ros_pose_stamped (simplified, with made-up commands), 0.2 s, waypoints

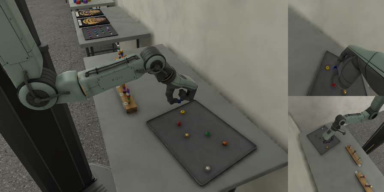R 280 455 85, 1 3 -100, 39 92 3, 3, tips 22 39 129, 24 68 131, 8 53 77, -13 50 69. Base. Camera 635 -65 594, -59 53 -61, 69 73 -3
pose: {position: {x: 0.2796, y: 0.4552, z: 0.0846}, orientation: {x: 0.199, y: 0.980, z: 0.014, w: 0.004}}
gripper: {position: 0.0030}
thumb: {thumb_x: 0.0224, thumb_y: 0.0386, thumb_z: 0.1288}
index: {index_x: 0.0244, index_y: 0.0682, index_z: 0.1311}
middle: {middle_x: 0.0084, middle_y: 0.0533, middle_z: 0.0769}
ring: {ring_x: -0.0132, ring_y: 0.0504, ring_z: 0.0687}
base: {forward: 0.0000, left: 0.0000, turn_left: 0.000}

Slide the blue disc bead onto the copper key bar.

pose: {position: {x: 0.2388, y: 0.4336, z: 0.1125}, orientation: {x: 0.198, y: 0.980, z: 0.012, w: 0.003}}
gripper: {position: 0.0000}
thumb: {thumb_x: 0.0222, thumb_y: 0.0430, thumb_z: 0.1273}
index: {index_x: 0.0253, index_y: 0.0624, index_z: 0.1284}
middle: {middle_x: 0.0084, middle_y: 0.0542, middle_z: 0.0759}
ring: {ring_x: -0.0142, ring_y: 0.0511, ring_z: 0.0672}
